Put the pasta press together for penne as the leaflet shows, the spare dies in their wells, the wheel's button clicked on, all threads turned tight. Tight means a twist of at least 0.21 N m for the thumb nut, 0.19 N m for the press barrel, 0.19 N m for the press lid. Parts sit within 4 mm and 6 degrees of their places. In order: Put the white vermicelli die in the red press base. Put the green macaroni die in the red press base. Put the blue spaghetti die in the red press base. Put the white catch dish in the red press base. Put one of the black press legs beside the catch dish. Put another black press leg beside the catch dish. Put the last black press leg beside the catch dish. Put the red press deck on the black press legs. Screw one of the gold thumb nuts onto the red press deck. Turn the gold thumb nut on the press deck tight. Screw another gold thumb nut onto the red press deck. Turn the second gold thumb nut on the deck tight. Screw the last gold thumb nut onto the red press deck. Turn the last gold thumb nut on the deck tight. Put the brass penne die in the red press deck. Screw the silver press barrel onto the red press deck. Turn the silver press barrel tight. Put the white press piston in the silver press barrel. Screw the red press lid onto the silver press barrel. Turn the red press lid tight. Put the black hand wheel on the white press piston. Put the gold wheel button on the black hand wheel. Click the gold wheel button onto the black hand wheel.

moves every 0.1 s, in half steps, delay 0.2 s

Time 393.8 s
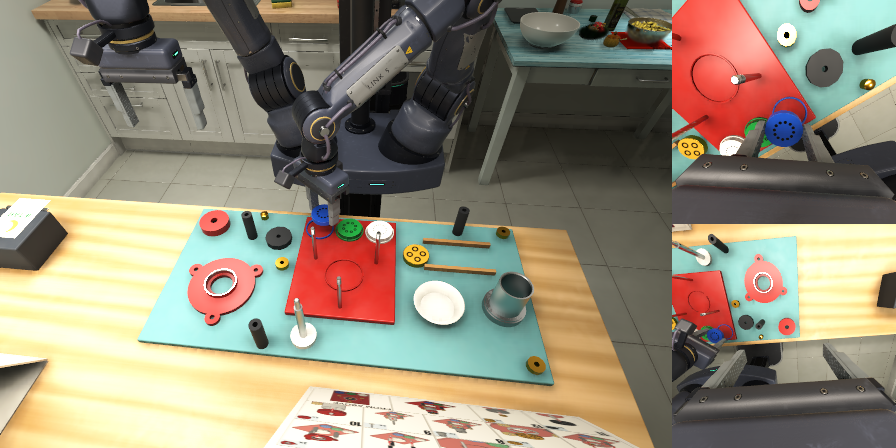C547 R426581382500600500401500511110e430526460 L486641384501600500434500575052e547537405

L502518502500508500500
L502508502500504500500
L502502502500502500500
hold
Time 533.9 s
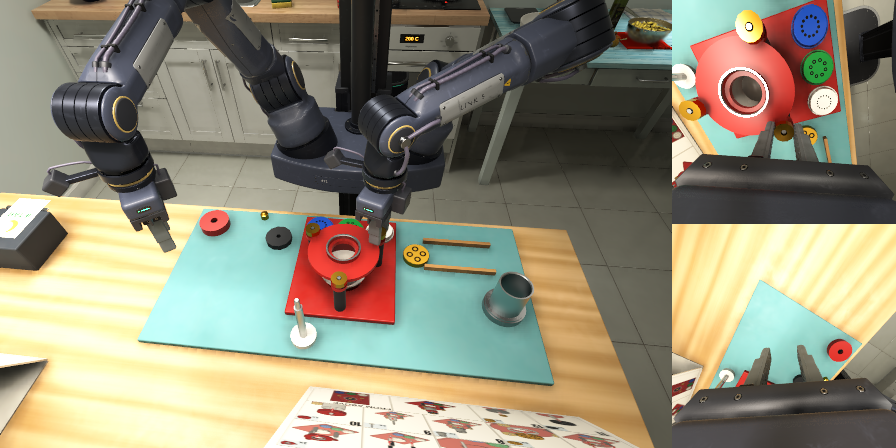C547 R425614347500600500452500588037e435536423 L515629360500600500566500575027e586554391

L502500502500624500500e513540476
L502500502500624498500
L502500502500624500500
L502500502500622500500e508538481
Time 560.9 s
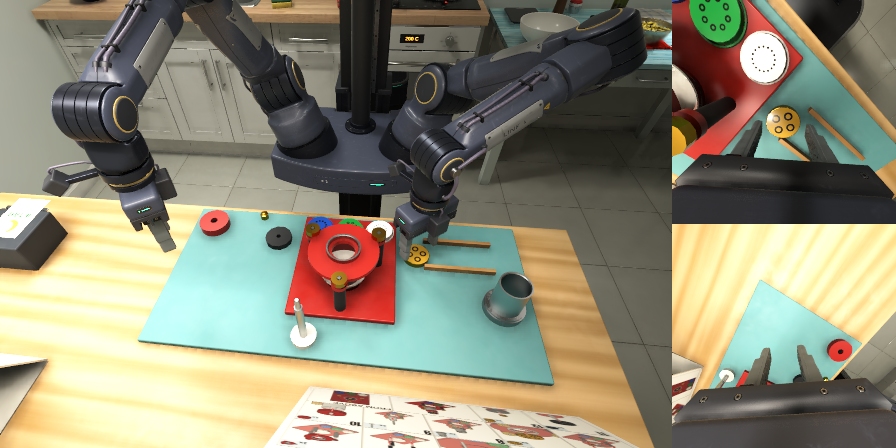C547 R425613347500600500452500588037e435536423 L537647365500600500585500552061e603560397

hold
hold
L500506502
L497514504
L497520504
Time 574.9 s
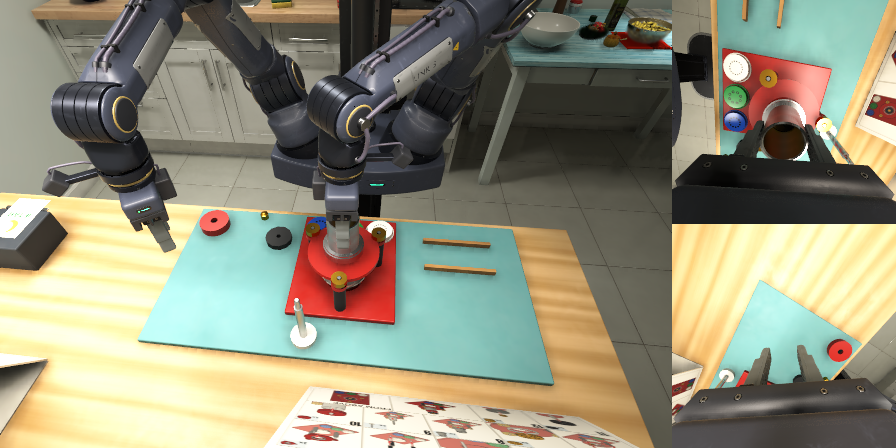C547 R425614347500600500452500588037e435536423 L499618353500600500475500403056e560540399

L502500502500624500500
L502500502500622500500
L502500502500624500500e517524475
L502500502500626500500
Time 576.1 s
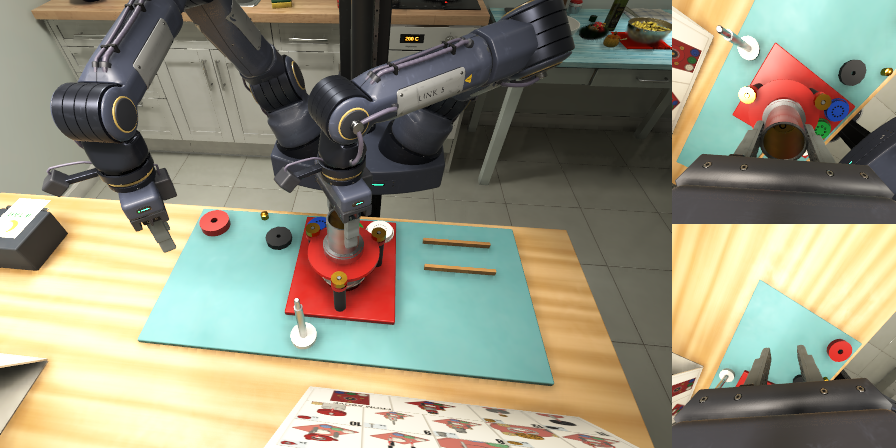C547 R425614347500600500452500588037e435537423 L499618353500600500483500599056e570554387

L501500504500622500500e506530479
L501500504500624500500
L501500504500624500500
L501500504500626500500e503530482
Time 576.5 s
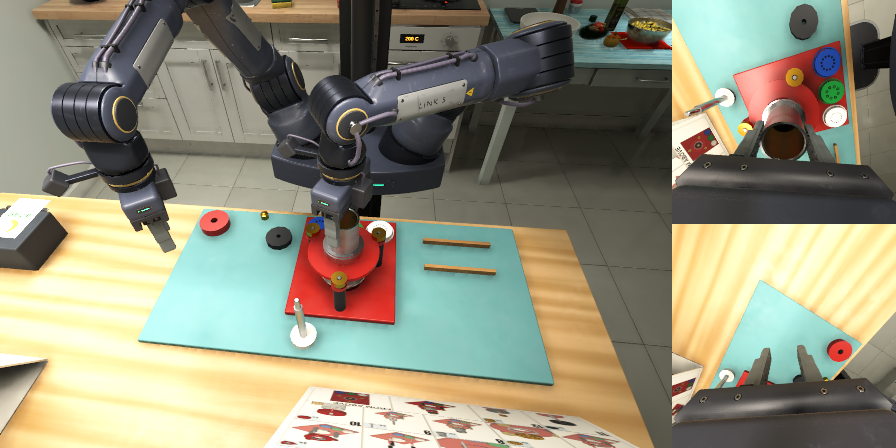C547 R425613347500600500452500588037e435536423 L499618353500600500565500576056e571560383

L502500502500626500500
L502500502500624500500e501532482
L502500502500624500500
L502500502500624500500
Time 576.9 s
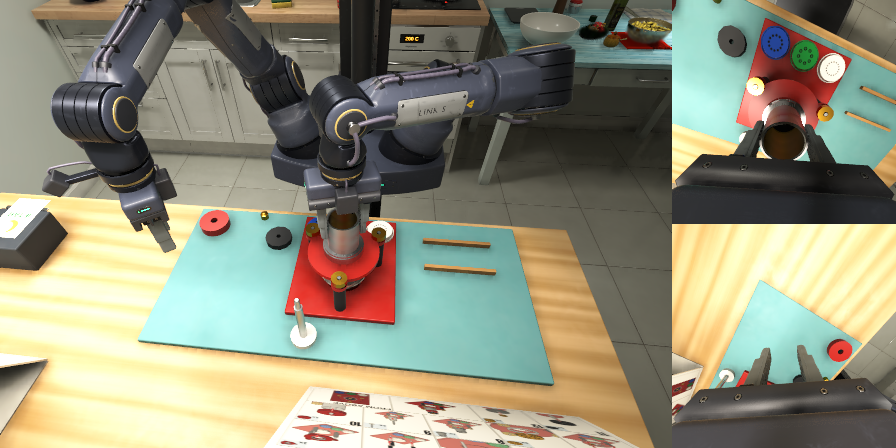C547 R425614347500600500452500588037e435536423 L499618354500600500600500496056e572566380

L502502502500616500510e500528488
L502500502500574500500
hold
L502500502500504500500
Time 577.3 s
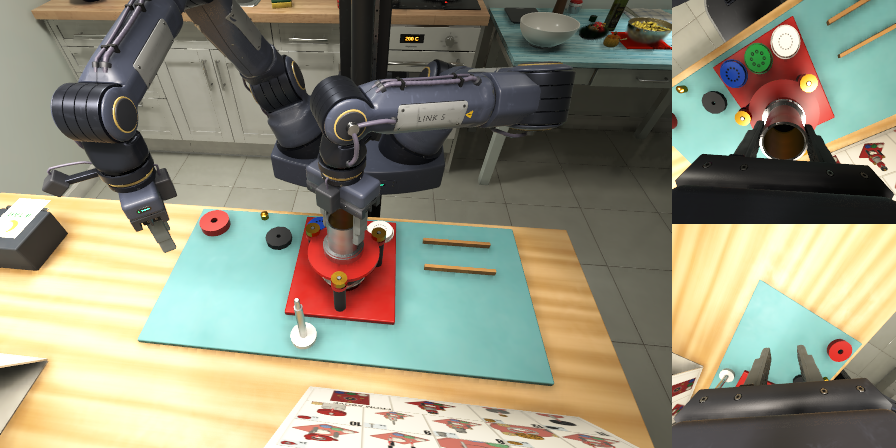C547 R425614347500600500452500588037e435537423 L499618353500600500569500428056e573570378

hold
hold
hold
L502500502
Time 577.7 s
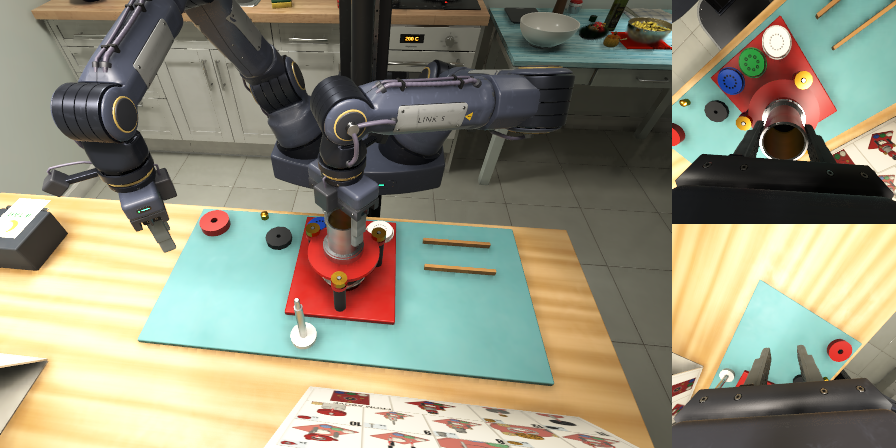C547 R425614347500600500452500588037e435537423 L499619354500600500567500426064e573570378

hold
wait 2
L500498502500450500500
L500498502500400500500e498482508
L502496502498376500500
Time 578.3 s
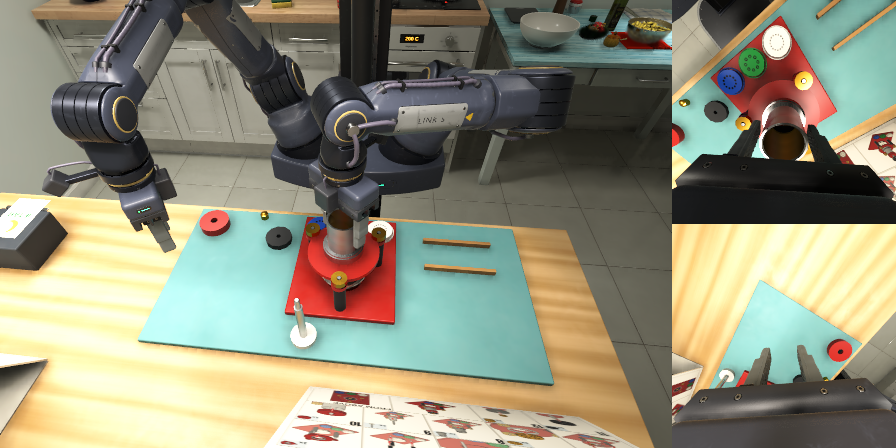C547 R425614347500600500452500588037e435537423 L499619354500600500576500435066e573570378

L502498502500376500500e498476512
L502498502500376500500
L500498502500376500500e494478511
L500496502500376500500
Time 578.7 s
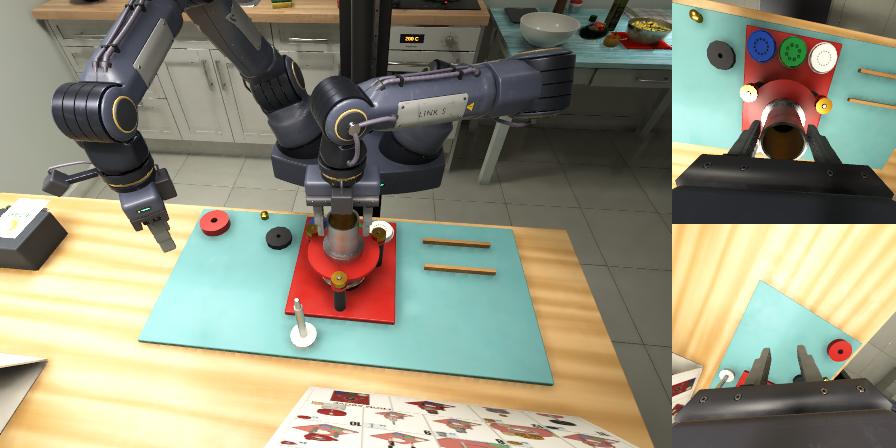C547 R425614347500600500452500588037e435537423 L499619354500600500598500519066e572564381

L500498502500374500500
L502498502500376500500e493476515
L502498502498376500500
L502498502500374500500
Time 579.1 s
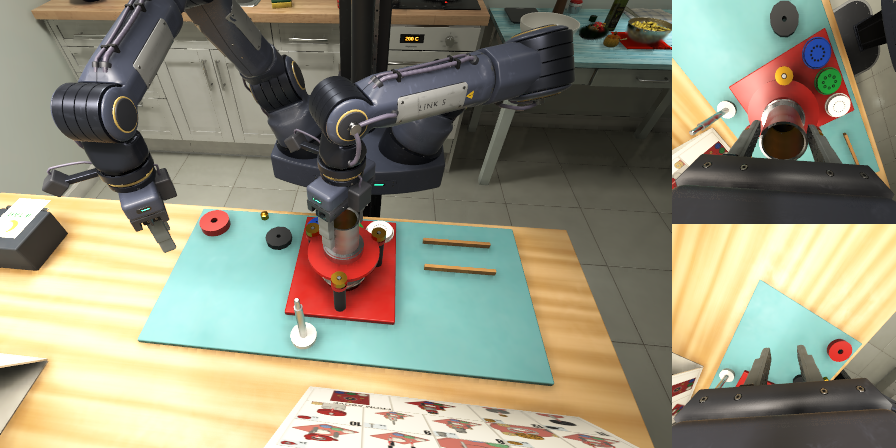C547 R425614347500600500452500588037e435536423 L499618354500600500547500588066e571558384

L502498502500374500500e489476514
L502498502500376500500
L502498500500376500500
L500498502500378500500e487480516
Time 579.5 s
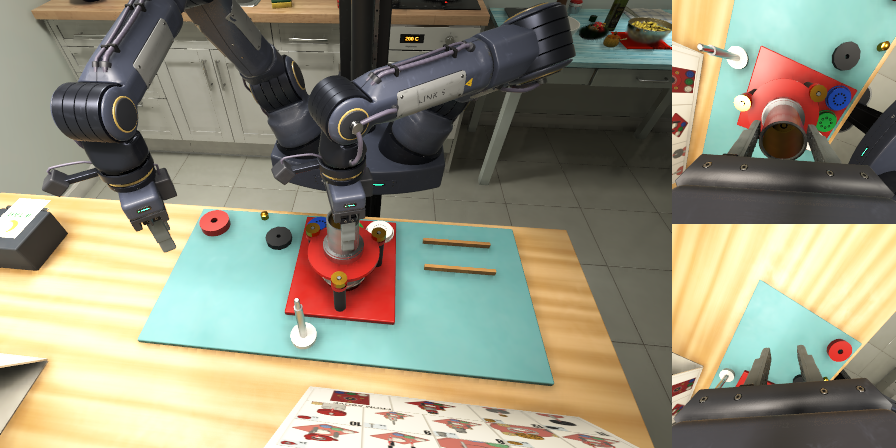C547 R425613347500600500452500588037e435536423 L499618354500600500459500591066e569553388

L502498502500378500500
L502500502500376500500
L502498502498374500500e484480517
L500498502500376500500
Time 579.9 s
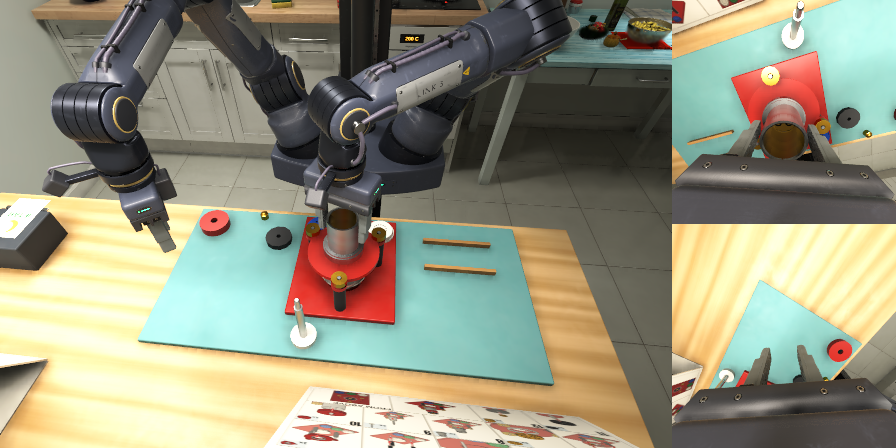C547 R425614347500600500452500588037e435536423 L499618354500600500403500525066e566548392

L502498500500384500476
L502498500500424500500
L502498502500470500500
hold
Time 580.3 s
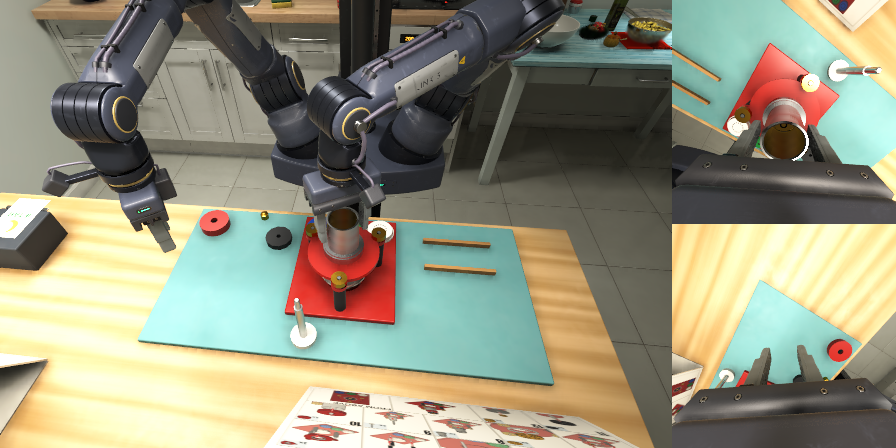C547 R425614347500600500452500588037e435537423 L499618353500600500412500452060e563544395

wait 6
L504498503
hold
hold
L504498503500550500500
L504498503500600500500e516520481
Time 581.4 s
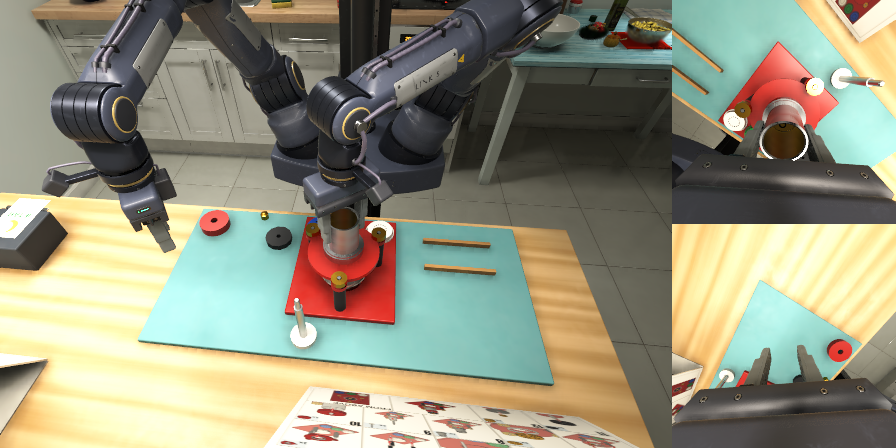C547 R425614347500600500452500588037e435537423 L499618353500600500413500450055e563544395

L504498503500624500500
L504498503500624500500
L504498503500626500500e517526477
L504498503500626500500
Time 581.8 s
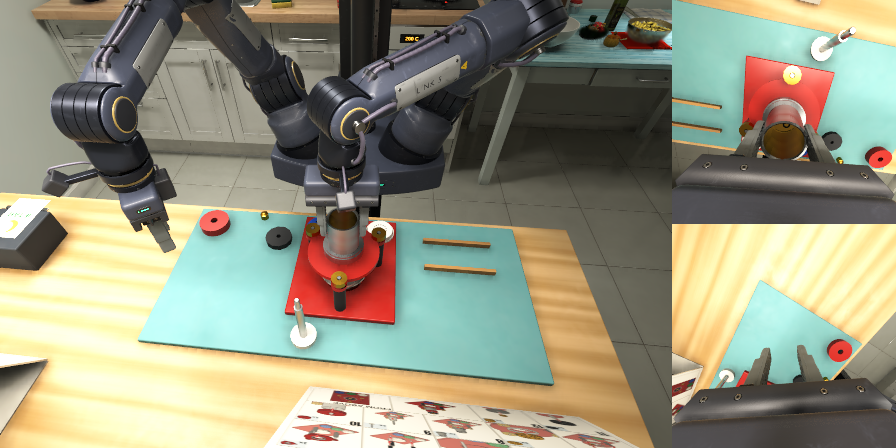C547 R425614347500600500452500588037e435536423 L499618353500600500401500515055e565547393

L504498503500626500500
L504498503500626500500e512530478
L503498505502624500500
L503498505502626500500
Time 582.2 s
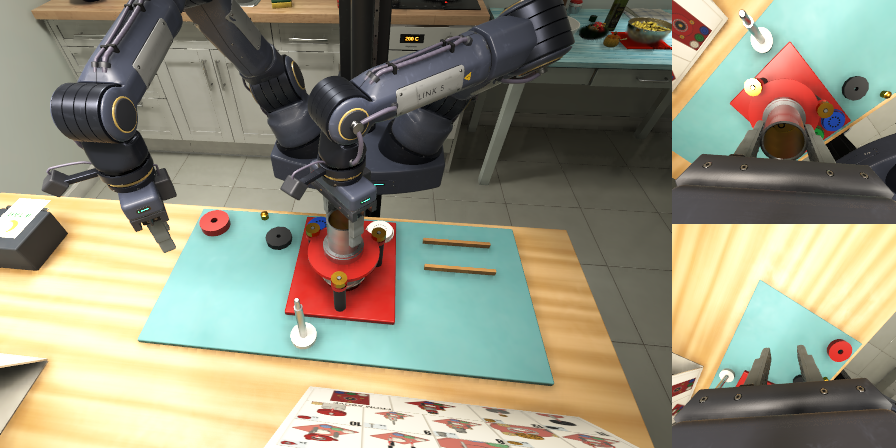C547 R425614347500600500452500588037e435536423 L499619353500600500460500592055e569553388

L503498505502626500500e508530479
L503498505500628500500
L503498505500628500500
L503498505500628498500e504534480
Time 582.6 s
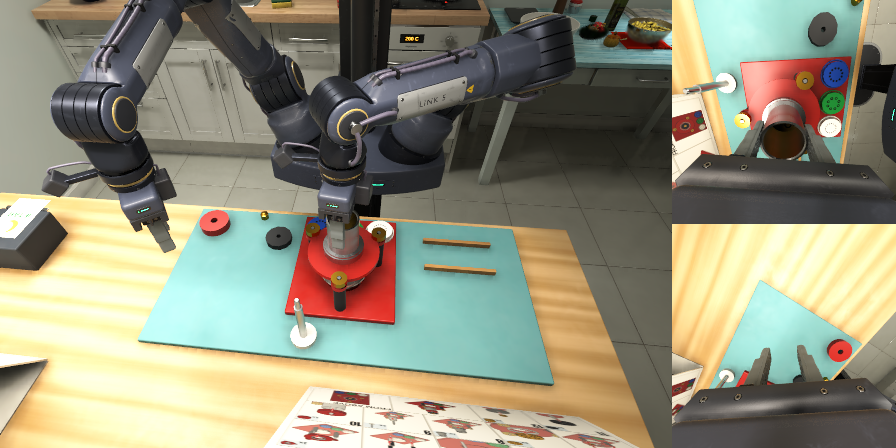C547 R425614347500600500452500588037e435536423 L499619353500600500536500593055e571557385

L503498505500624498500
L503498505500628498500
L503498505500628498500e501532482
L503498505500626498500
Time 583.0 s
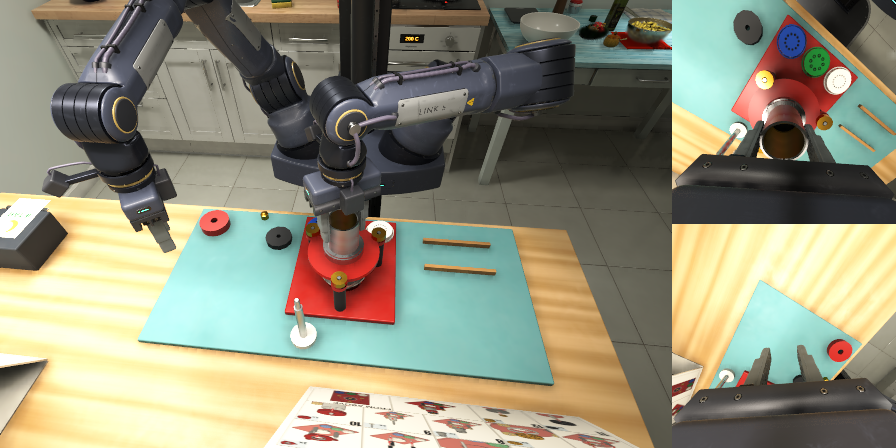C547 R425614347500600500452500588037e435536423 L499619353500600500598500519055e572564381

L503498505500626498500
L503498505500618498511e498526487
L504498503500578498500
L504498503500530498500
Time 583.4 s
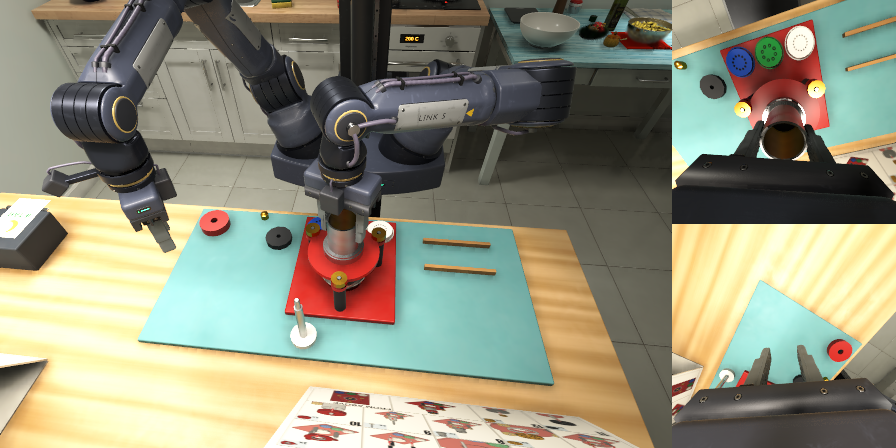C547 R425614347500600500452500588037e435536423 L499619353500600500577500436055e573570378

hold
hold
hold
hold
